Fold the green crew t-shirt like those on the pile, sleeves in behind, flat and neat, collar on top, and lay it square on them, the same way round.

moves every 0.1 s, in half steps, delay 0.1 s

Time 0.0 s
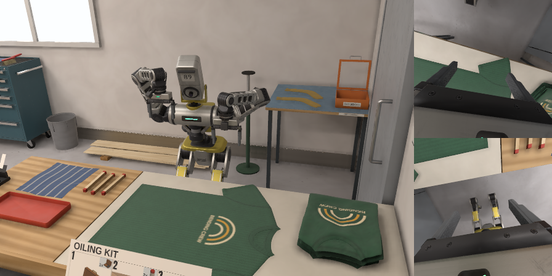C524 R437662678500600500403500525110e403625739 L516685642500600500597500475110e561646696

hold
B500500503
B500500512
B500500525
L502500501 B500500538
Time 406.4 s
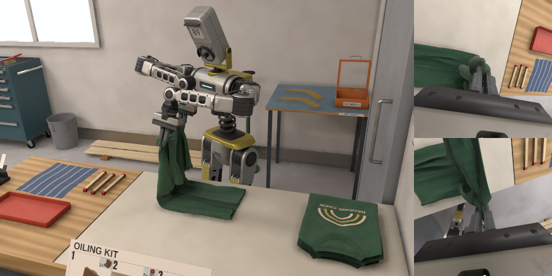C524 R464662640481598505408481535006e421598685 L447662593473594481408481535006e529615578

R491500510500504500500 L484500512500504500500 B500500514
R489500509502506501500 L481500513500506500500 B500500515
R488500511502506501500 L479500512500506500500 B500500517
R488500511500506500500 L479500514502506501500 B500500518
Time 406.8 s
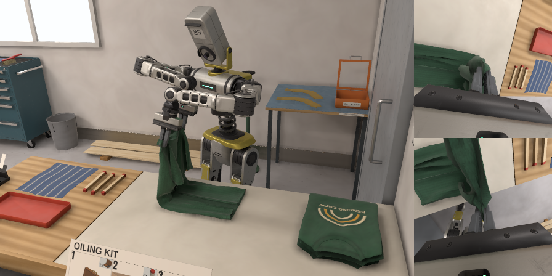C524 R465662640481598505408481534006e420598683 L448662593473594480408481534006e531615579

R487500513500506500500e491492514 L476500515502506501500 B500500519
R486500512500508500500 L474500517500506500500 B500500519
R485500514500508500500 L474500517500508500500 B500500520
R483500513500508500500 L471500518500508500500 B500500521
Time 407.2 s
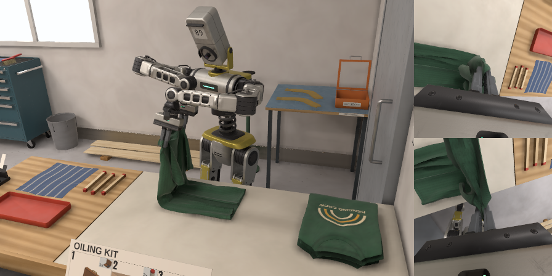C524 R465662639481598505408481534006e419597680 L449662592473594481408480533006e532615581

R483500513500508500500 L471500518499508502500 B500500522
R482498515500508500500 L470500520499508502500 B500500523
R482498515499508502500 L469498519500508500500 B500500523
R482500517501508503500 L465498522500510500500 B500500523
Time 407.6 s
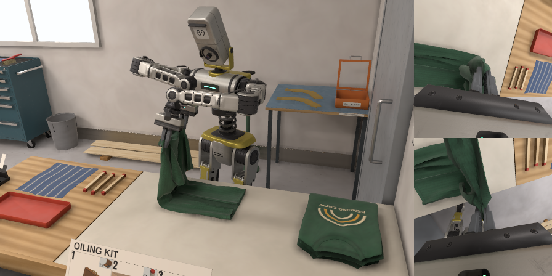C524 R465662639482598505408481533006e417597677 L450662592473594480408480533006e534615583

R480500517502508501500 L465500522500510500500 B500500524
R480500517500510500500 L465500522500510500500 B500500525
R482500517500510500500 L464500522499508502500e467492510 B500500525
R480500517500510500500 L464500522499508502500 B500500525
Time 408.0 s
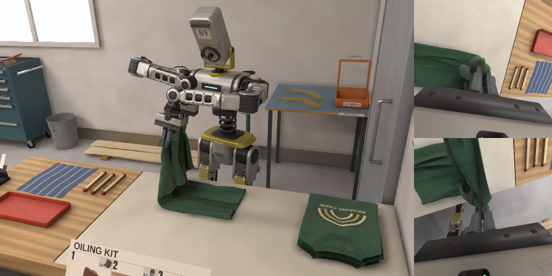C524 R466662639481598505407480533006e415597673 L450662592473594480408481533006e535615587

R479500519500510500500 L465500522500510500500 B500500525
R479500519500510500500 L463500524500510500500 B500500525
R479500519502510501500 L463500524500510500500 B500500525
R479500519502510501500 L463498524500510500500 B500500525
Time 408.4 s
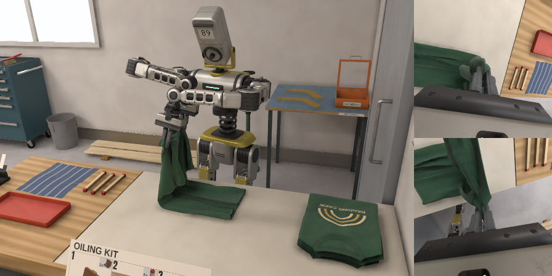C524 R466662639481598504407481533006e413597670 L450662591473594480407480532006e536614590

R479500519500510500500 L463500524500510500500 B500500525
R479500519500510500500 L463500524499510502500 B500500524
R479500519500510500500 L463500524499510502500 B500500524
R480498517499510502500e483492522 L464498522500510500500 B500500524
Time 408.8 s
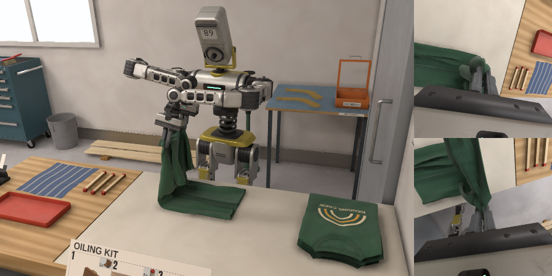C524 R466662639481598505407481533006e411597666 L450662591473594480407480532006e537614594

R480500517499508502500e485492520 L464500522500510500500 B500500523
R480500517500508500500 L465500522500508500500 B500500522
R480500517502510501500 L465500522500508500500 B500500522
R480500517502510501500 L466498521500510500500 B500500522
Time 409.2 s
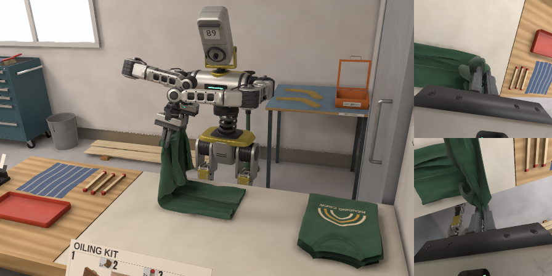C524 R466662639481598504407481532006e410596663 L450662592473594480407481532006e537614598

R482500515500508500500 L469500519499510502500 B500500521
R484500516500508500500 L469500519499508502500 B500500519
R482500515500508500500 L468500521500508500500 B500500518
R482500515500508500500 L469500519500508500500 B500500517
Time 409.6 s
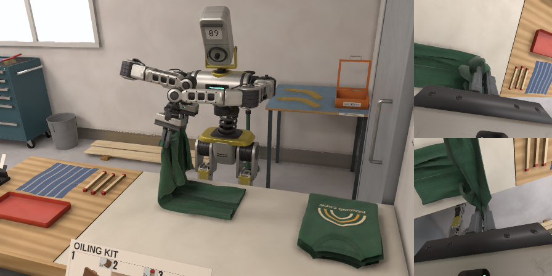C524 R466662639481598505408481533006e409597660 L450662592473594480408480533006e537615602

R485498514500508500500 L473500519500508500500 B500500517
R486498512502506501500 L476500517500506500500 B500500516
R486500510501506503500 L476500515500506500500 B500500514
R486500510499506502500 L477500514499506502500 B500500513
